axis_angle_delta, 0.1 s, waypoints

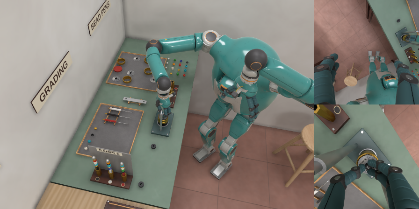R 490 -153 91, 0 1 -100, 2 100 1, 3, tips 0 -11 145, 12 10 146, -12 8 146. L 431 218 444, 0 0 -100, 0 -100 0, 126, tips 0 75 145, 12 -74 147, -12 -74 147. Base. Camera 1127 515 1222, -44 -49 -75, -76 65 2

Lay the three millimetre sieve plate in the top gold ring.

right position: 0.0 0.0 -1.3; rotation: -0.55 -0.81 0.21 0.2; gripper: 0.0; thumb: 0.0 0.3 -0.2; index: 0.0 -0.4 -0.1; middle: 0.0 -0.2 0.0
left position: -0.1 0.0 0.0; rotation: 0.87 -0.50 -0.04 0.2
base: 0.0 0.0 0.0
